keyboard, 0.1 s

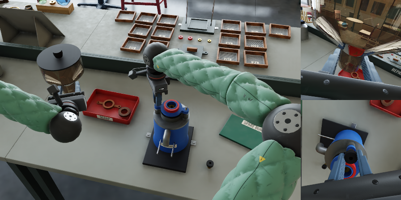R -2 772 744, 0 100 0, -28 0 96, 27. L -301 646 692, -19 16 97, 98 0 20, 47. Base. Camera 1016, -3 72 69, 100 4 0

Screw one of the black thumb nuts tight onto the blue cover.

R> s1 e12 x27 L> x10
